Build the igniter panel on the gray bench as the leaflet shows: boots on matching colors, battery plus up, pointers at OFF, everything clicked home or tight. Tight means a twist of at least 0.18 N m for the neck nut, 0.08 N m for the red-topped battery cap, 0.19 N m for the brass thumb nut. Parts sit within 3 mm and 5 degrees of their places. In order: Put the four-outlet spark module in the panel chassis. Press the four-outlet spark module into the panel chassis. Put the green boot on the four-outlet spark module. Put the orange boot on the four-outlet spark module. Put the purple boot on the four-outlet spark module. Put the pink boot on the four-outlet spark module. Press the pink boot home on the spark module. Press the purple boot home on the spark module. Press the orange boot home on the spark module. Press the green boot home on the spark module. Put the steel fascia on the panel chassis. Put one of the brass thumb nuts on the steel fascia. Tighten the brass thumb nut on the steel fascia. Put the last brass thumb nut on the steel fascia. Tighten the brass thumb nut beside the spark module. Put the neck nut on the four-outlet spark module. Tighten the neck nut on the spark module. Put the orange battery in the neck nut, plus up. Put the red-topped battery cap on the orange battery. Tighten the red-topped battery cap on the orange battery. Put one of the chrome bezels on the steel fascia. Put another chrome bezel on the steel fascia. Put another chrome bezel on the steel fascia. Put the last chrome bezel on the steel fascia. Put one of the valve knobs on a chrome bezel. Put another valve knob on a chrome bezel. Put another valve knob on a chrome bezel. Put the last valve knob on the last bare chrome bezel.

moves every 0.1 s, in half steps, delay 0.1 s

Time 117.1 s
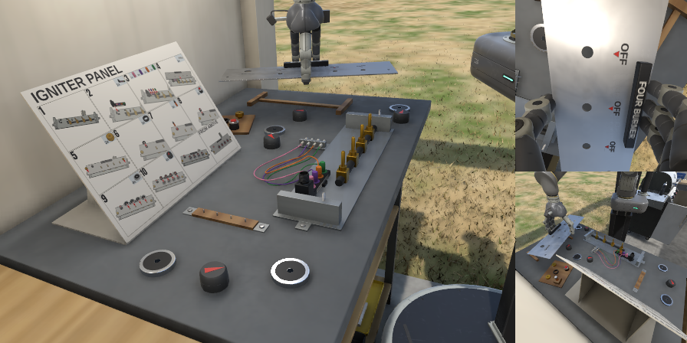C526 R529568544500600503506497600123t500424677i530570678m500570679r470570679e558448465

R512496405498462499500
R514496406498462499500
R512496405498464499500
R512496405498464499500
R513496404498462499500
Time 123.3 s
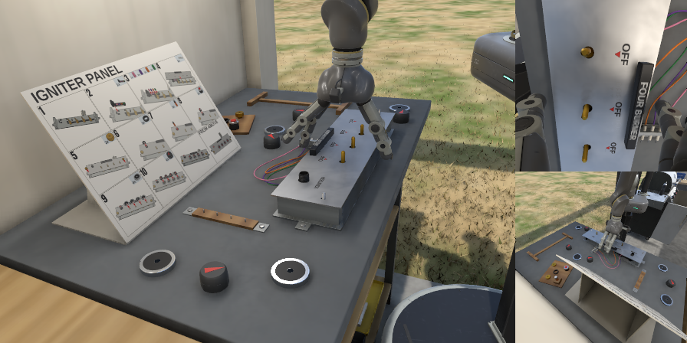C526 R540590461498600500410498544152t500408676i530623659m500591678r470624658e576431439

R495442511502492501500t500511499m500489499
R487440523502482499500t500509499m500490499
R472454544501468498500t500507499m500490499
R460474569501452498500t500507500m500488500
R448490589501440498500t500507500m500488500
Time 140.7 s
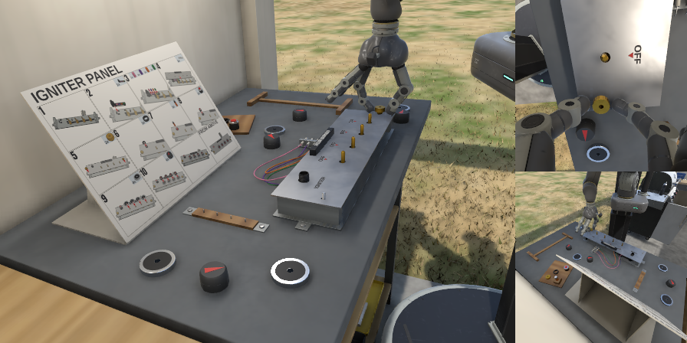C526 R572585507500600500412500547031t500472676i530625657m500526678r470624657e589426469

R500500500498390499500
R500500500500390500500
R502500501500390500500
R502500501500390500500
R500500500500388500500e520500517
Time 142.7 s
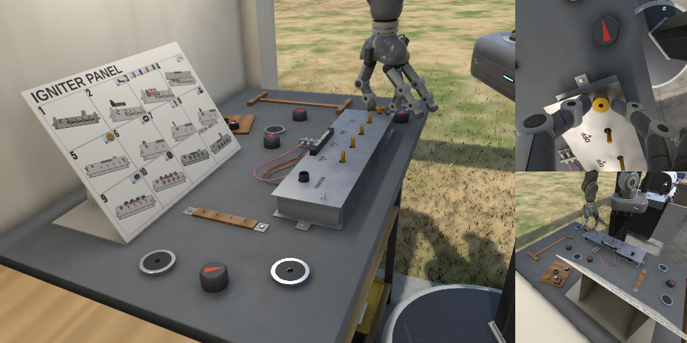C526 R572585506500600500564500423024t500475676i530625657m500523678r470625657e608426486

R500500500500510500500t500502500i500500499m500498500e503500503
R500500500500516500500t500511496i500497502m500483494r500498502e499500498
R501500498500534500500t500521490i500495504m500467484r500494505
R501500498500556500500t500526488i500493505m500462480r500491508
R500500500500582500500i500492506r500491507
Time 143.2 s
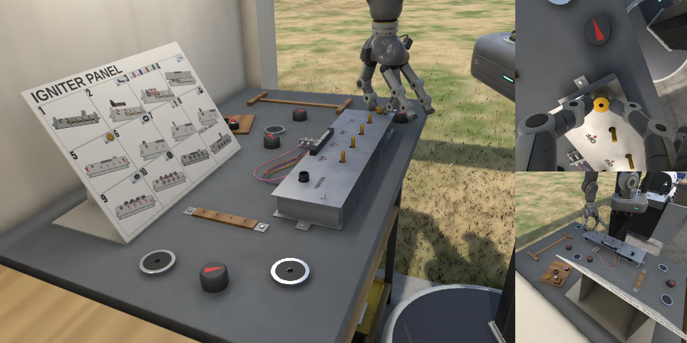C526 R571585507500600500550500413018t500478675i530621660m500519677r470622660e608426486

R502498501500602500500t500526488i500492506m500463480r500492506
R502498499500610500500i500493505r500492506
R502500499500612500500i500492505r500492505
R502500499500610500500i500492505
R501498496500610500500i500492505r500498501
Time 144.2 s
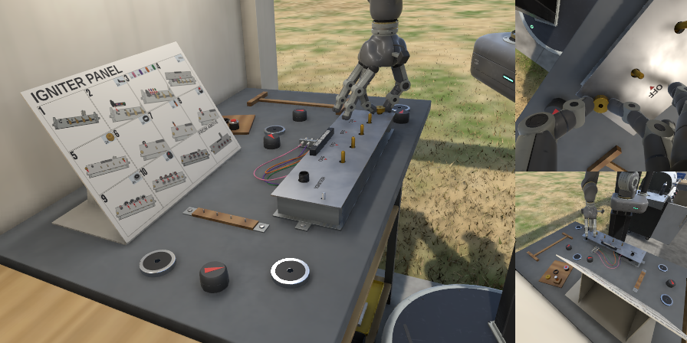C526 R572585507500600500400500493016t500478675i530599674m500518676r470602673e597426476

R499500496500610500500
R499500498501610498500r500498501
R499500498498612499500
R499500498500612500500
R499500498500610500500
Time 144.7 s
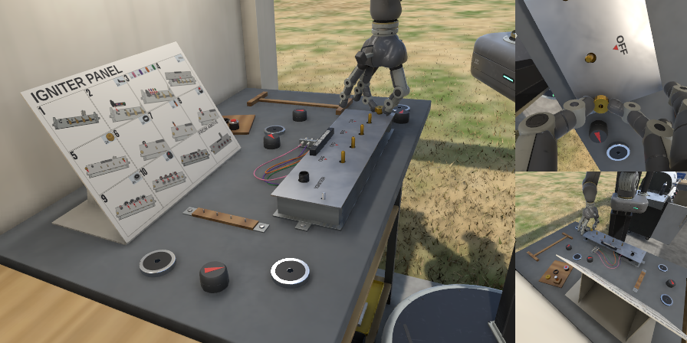C526 R572585507500600500446500584016t500479675i530595676m500518676r470599675e590427469

R499500498500610500500
R499500498500610500500
R499500498500610500500
R497500497500610500500
R499500498500610500500
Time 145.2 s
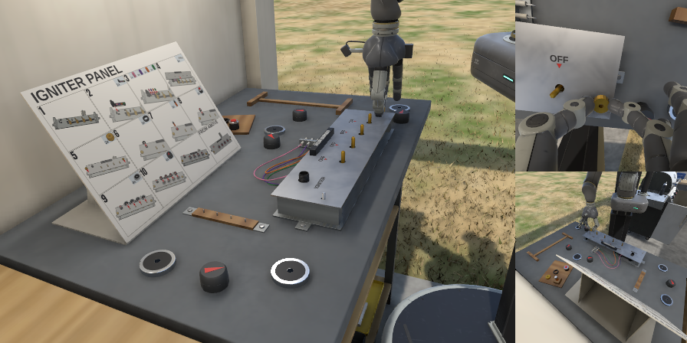C526 R572585507500600500548500588016t500479675i530595676m500519676r470598675e582429462

R498500499500610500500
R498500499500610500500
R498500499500612500500
R498500499500610500500
R498500499500610500500
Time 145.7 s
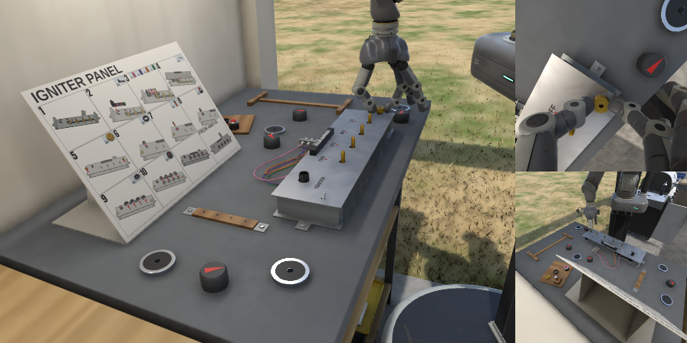C526 R572585507500600500600500499016t500479675i530595676m500519677r470598675e571434451

R500500500500610500500
R500500500500610500500
R501500498500610500500
R501500498500610500500
R501500498500610500500
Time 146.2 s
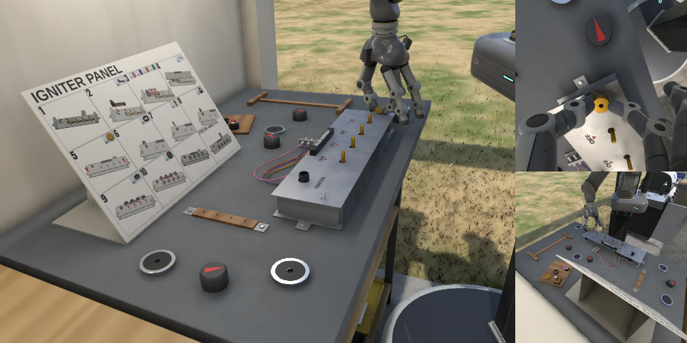C526 R572585507500600500547500412016t500479675i530595676m500519677r470598675e559446439

R501500498500608500500
R501500498500592500500e466556462
R501500498500568500500
R501500498500538500500
hold
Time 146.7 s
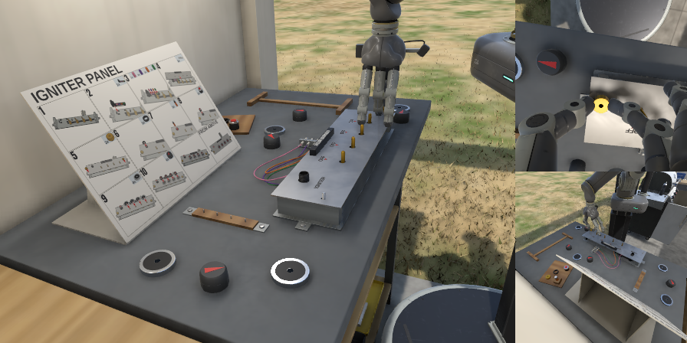C526 R572585507500600500459500409016t500479675i530595676m500518677r470598675e549460429

hold
Rt500519492m500471486r500499500
R499500498500496500500t500507498m500490497
R499500498500492500500t500499500m500501500r500501500
R501500498500484500500t500498500m500502500r500501500
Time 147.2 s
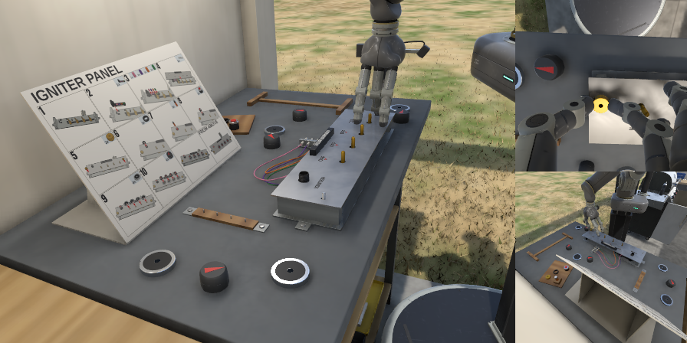C526 R572585507499600500454500411018t500478675i530595676m500519677r470597675e548461428

R501500498500464500500t500498500m500503500
R501500498501442498500t500498500m500503500
R500500500501418498500t500499499
R500500500500400500500t500499499
R500500500500392500500
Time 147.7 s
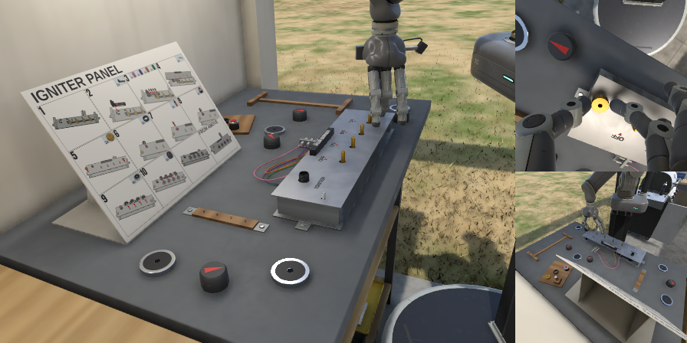C526 R571585506500600500507500400025t500474675i530595676m500523677r470598675e552455431

R500500500500388500500t500499500i500510495m500501500r500509495e542444546
R500500500500388500500t500498501i500517491m500502501r500515491
R499498502500388500500i500517490m500503501r500519488
R500498500500388500500t500498501i500516490r500516488
R500500500500388500500i500513490
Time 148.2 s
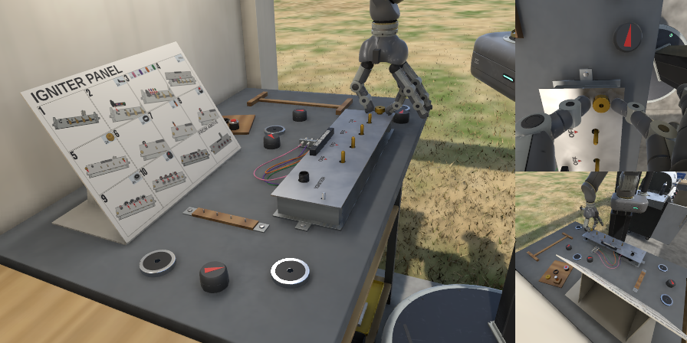C526 R571585507500600500591500459029t500473675i530611667m500525678r470614666e563441444

R502500501500388500500i500510492r500507494
R500498500500388500500i500505495r500505496
R501498498500388500500i500505496
R501500498498388499500
R500500500498388499500
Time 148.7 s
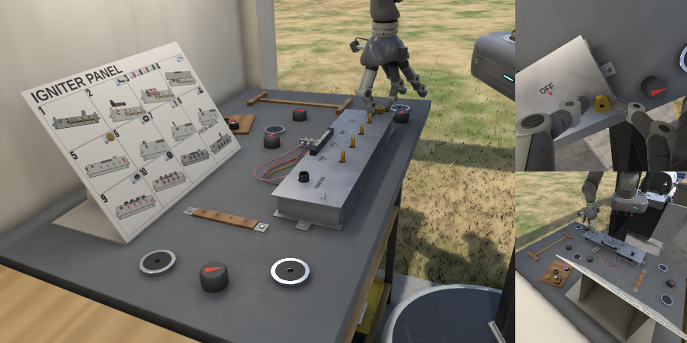C526 R572585506500600500578500563030t500472676i530620661m500526678r470624657e575432455

R499500502499388502500i500504496
R500500500499390502500
R500498500500390500500i500503497
R500498500500388500500i500504496
R500500500500388500500i500503497r500500499
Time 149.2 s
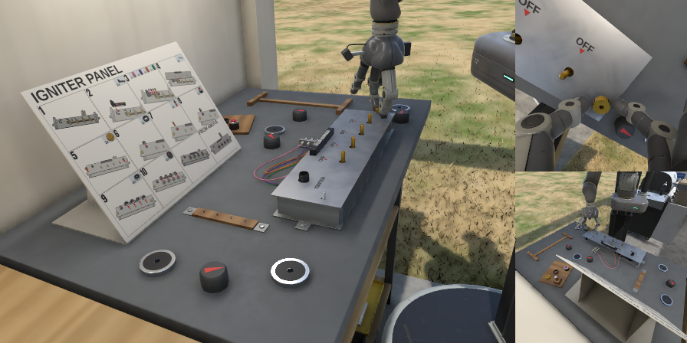C526 R571585507500600500480500598031t500472676i530621660m500526678r470624657e585428465

R502500501500388500500i500503497
R500500500500390500500r500501499
R500500500500390500500i500503497r500505496
R500500500500390500500r500505496
R500500500500388500500
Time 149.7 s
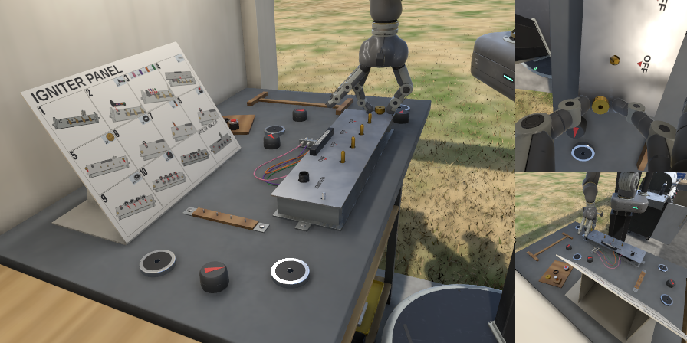C526 R571585506500600500404500527031t500472676i530620661m500526678r470624658e593426472

R500500500500388500500i500503497
R500500500500388500500
R502500501500390500500i500503497
R502500501500390500500i500503497
R500500500500388500500i500503497
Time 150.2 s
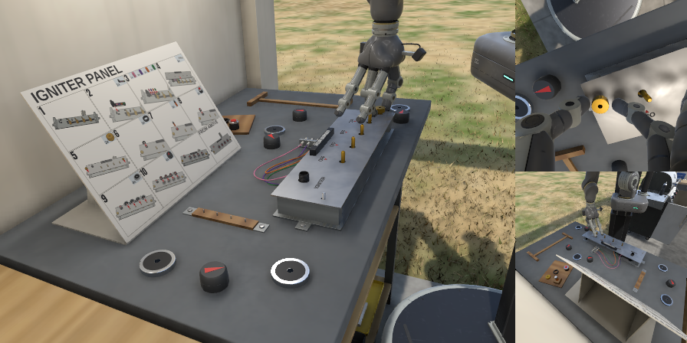C526 R572585506500600500431500427031t500472676i530618663m500526678r470624658e599426478

R500500500500388500500i500503497
R500500500500388500500
R500500500500390500500i500505496e516502515
R500500500500392500500
R498500499500406500500
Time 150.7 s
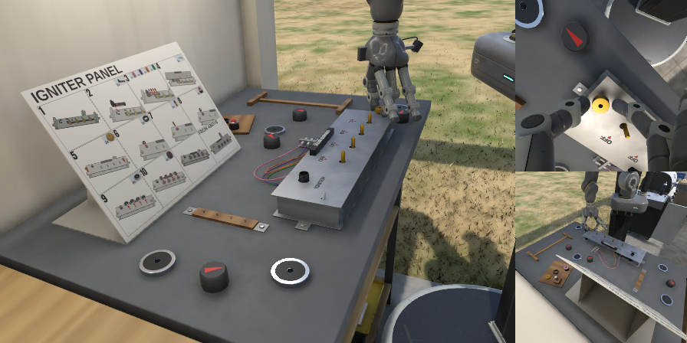C526 R572586506500600500533500406031t500472676i530617664m500526678r470624658e605426484

R500500500500426500500i500505496e523504522
R500500500500458500500i500504496
hold
R500500500500500500500i500504496
R500500500
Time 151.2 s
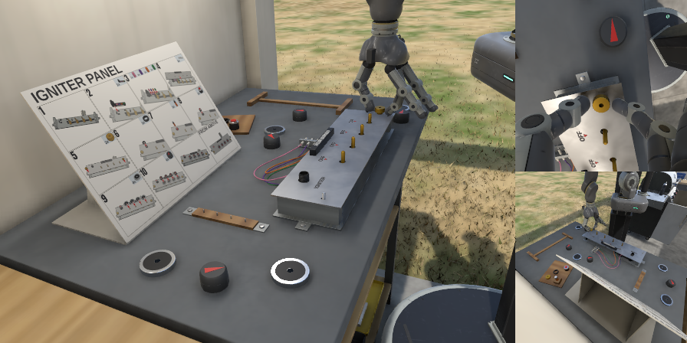C526 R571586506500600500572500430030t500472676i530621661m500526678r470624658e609427488

Rt500503500i500504496m500497500r500501499
Rt500510500m500490500
R502498501500502500500t500506498i500502498m500491497r500500499e511502505
R502498501500504500500t500502500i500504496m500498500r500502498e512502508
R500500500500504500500t500505498i500504496m500492497r500502498e506502506
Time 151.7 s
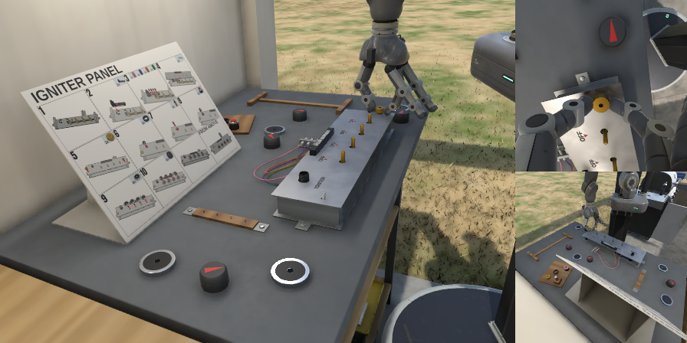C526 R572585507500600500571500429021t500477676i530620661m500521678r470621660e610427488

R500500500500508500500t500516494i500501499m500477491r500500499
R500498500500514500500t500526489i500498502m500462481r500496503
R500498500500532500500t500527487i500495504m500460478r500493505
R500498500500554500500i500494505m500461479r500494505
R500498500500580500500t500527488i500493505r500496503
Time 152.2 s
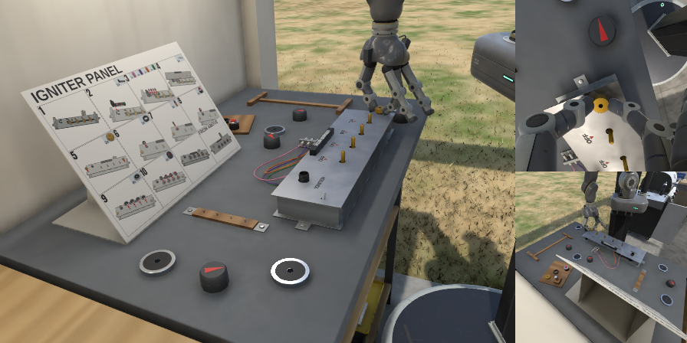C526 R572586507500600500555500417017t500478675i530616665m500518677r470612668e610427489

R500498500500602500500i500494504
R500498500500610500500r500498501
R501498498500610500500
R501498498500610500500
R501498498501612498500i500503498r500496502
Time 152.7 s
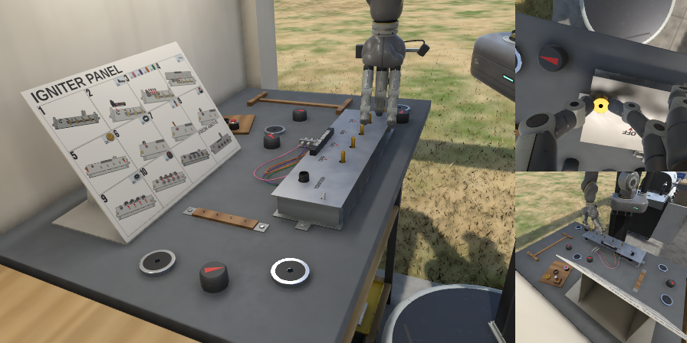C526 R572586507500600500460499408016t500479675i530604673m500519677r470608670e605426484

R501498498501612498500
R501498498500610500500r500495503
R501498498500610500500r500495503
R501498498500610500500
R501498498500612500500
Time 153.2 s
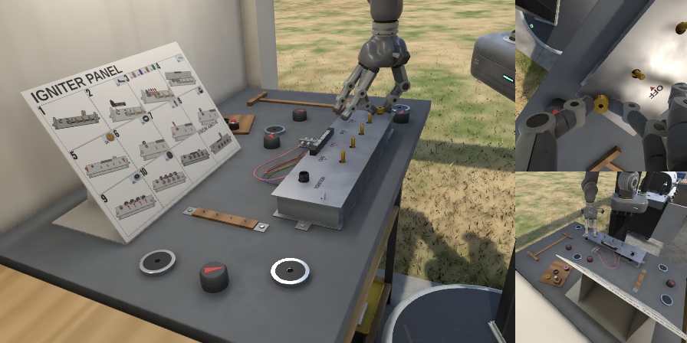C526 R572586507500600500400500492016t500479675i530604673m500519677r470602673e599426478

R501498498500612500500
R499498498498610499500
R499498498498610499500
R499498498501610498500
R499498498501610498500
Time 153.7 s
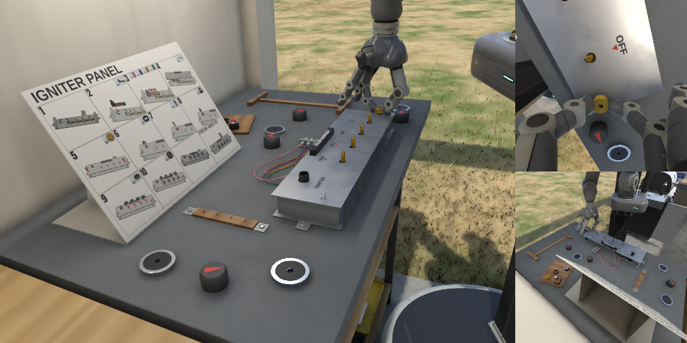C526 R572586507500600500446500584016t500479675i530604673m500519677r470601674e593426472

R499498498500612500500
R499498498500610500500
R499498498500610500500
R498498499500610500500
R498498499500612500500
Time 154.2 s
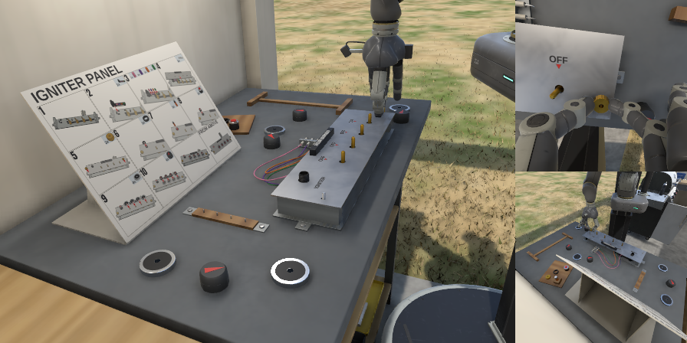C526 R572586507500600500549500587016t500479675i530604673m500519677r470601674e585428465

R498498499500612500500
R498498499500610500500
R500498500500610500500
R500498500500610500500
R500498500500612500500
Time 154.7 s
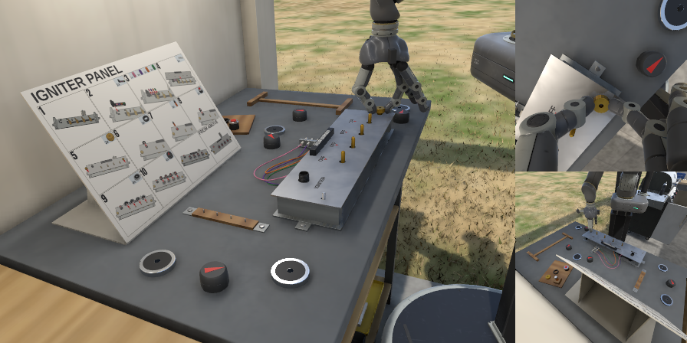C526 R572586507500600500600500497016t500479675i530604673m500519677r470601674e575432456

R500498500500612500500
R500498500500610500500
R500498500500610500500
R501498498500610500500
R501498498500610500500
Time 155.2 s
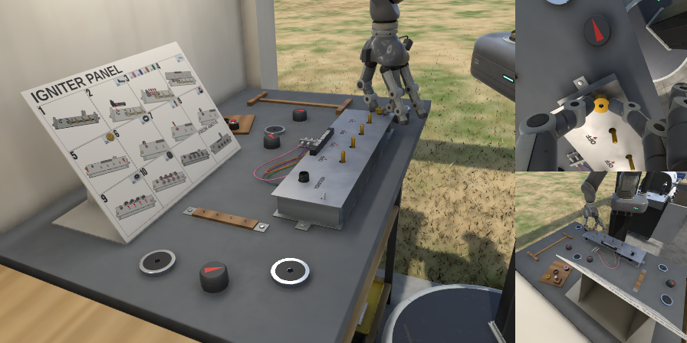C526 R572586507500600499544499410016t500479675i530604673m500519677r470601674e563441444

R501498498500608500500
R501498498501594498500e460556452
R501498498501574498500
R501498498500542500500
hold
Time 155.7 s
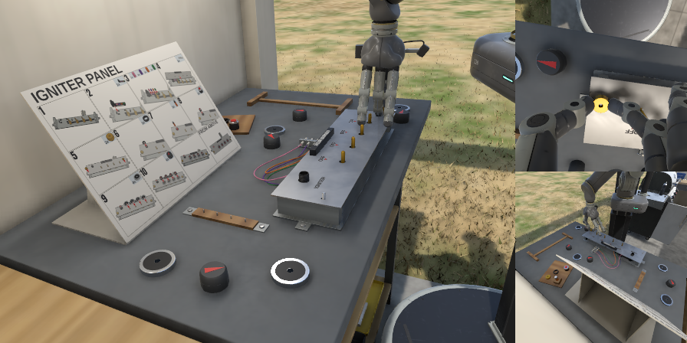C526 R572586507500600500460500408016t500479675i530605673m500518677r470601674e552455432

R501498498500500500500
hold
Rt500522490m500468484
R501498498500498500500t500509497i500501499m500487495
Rt500499500i500501500m500501500
R501498498500494500500t500498500i500501500m500502500
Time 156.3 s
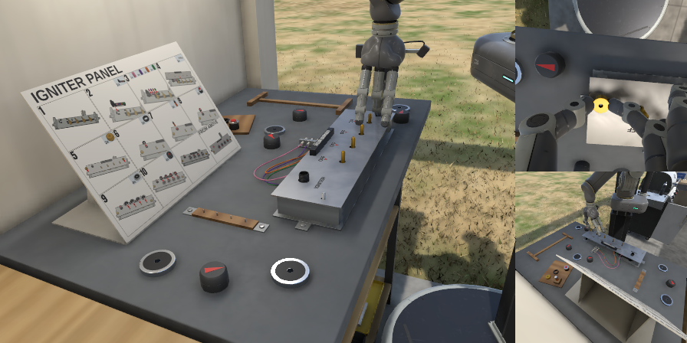C526 R572586507500600500459500409018t500478676i530603673m500519677r470601674e551456431

R501498498500486500500t500497500m500503500
R500498500500468500500t500497500m500504500
R500500500500446500500t500496499i500509494m500505500r500511493
R500500500500420500500t500496500i500512492r500517489
R502500501500400500500t500498500i500516488r500518487
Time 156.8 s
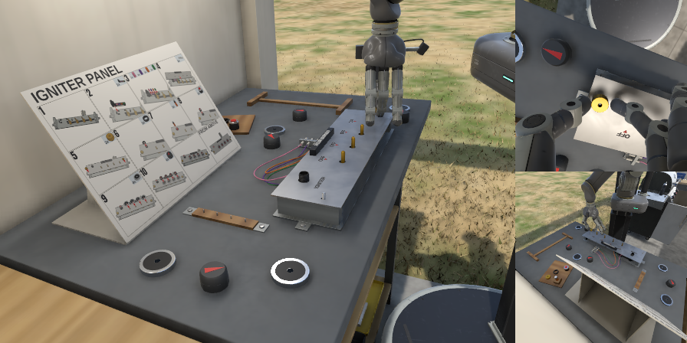C526 R572585506500600500491500400028t500473676i530608670m500524678r470605672e554452434

R501498502500392500500r500512491
R499498502500390500500i500509493m500501500r500509493
R500500500500390500500i500505496r500506495
R501500498500390500500i500505495
R500500500500390500500r500502498
